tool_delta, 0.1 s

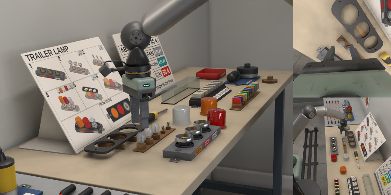R -30 345 1196, 1 100 0, -41 0 91, 48. Camera 425, -1 23 97, 100 4 0

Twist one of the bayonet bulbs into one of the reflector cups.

R500500505500501500488
